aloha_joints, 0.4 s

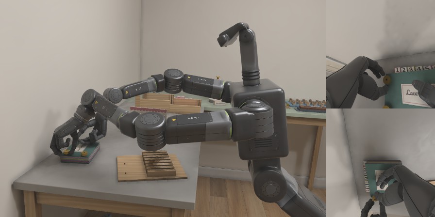R joints 110 4 -113 51 -58 46 -18, 720 74 67, 54 78 -32, -18 -26 -95, 13, tips 15 33 124, 23 61 125, 6 61 125, -10 40 66, -21 39 60. L joints 93 16 -70 55 38 -86 67, 732 177 47, 1 0 -100, -84 -54 -1, 26, tips 16 -25 125, 23 -66 125, 6 -67 125, -10 -40 66, -22 -39 59. Torso joints 166. Base. Camera 212 1143 477, 15 -96 -23, -99 -17 4
[1.616, 0.271, -1.216, 0.954, 0.664, -1.493, 1.175, 0.28, 0.016, -0.025, 0.125, 0.023, -0.066, 0.125, 0.006, -0.067, 0.125, -0.010, -0.040, 0.066, -0.022, -0.039, 0.059, 1.920, 0.077, -1.971, 0.887, -1.019, 0.801, -0.306, 0.14, 0.015, 0.033, 0.124, 0.023, 0.061, 0.125, 0.006, 0.061, 0.125, -0.010, 0.040, 0.066, -0.021, 0.039, 0.060, 0.166, 0.000, 0.000, 0.000]

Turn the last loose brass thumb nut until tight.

[1.614, 0.232, -1.214, 0.965, 0.650, -1.527, 1.209, 0.26, 0.015, -0.027, 0.124, 0.023, -0.066, 0.125, 0.006, -0.067, 0.125, -0.010, -0.040, 0.066, -0.021, -0.039, 0.059, 1.900, 0.090, -1.977, 0.905, -1.031, 0.765, -0.314, 0.22, 0.015, 0.032, 0.124, 0.023, 0.061, 0.125, 0.008, 0.077, 0.127, -0.010, 0.040, 0.065, -0.021, 0.039, 0.059, 0.165, 0.000, 0.000, 0.001]
